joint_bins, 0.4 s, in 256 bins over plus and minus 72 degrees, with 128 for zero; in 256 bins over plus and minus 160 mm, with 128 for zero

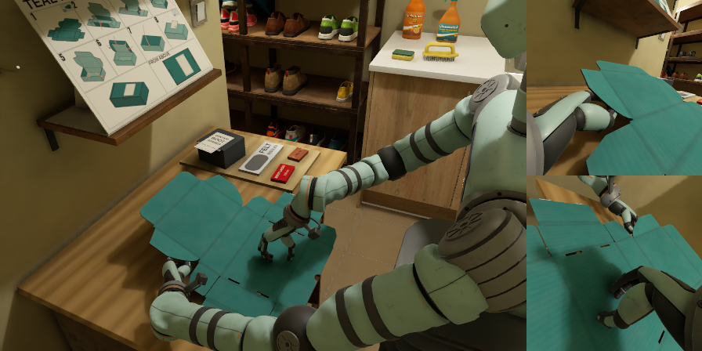R joints 43 18 -54 98 50 -95 77, 437 25 19, -10 1 -99, 93 35 -9, 33, tips 13 15 104, 18 61 104, 3 60 104. L joints 45 21 -15 36 127 -61 -20, 614 141 27, -6 -85 -53, -96 20 -22, 0, tips 27 -65 79, 24 -92 102, 5 -33 54. Torso joints 316. Base. Camera 118 688 767, 39 -73 -56, -90 -44 -4

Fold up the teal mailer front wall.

128 128 128 128 128 128 128 124 128 128 128 128 130 129 128 130 129 139 132 133 121 133 90 90 0 128 128 128 129 128 128 128 128 128 128 128 128 128
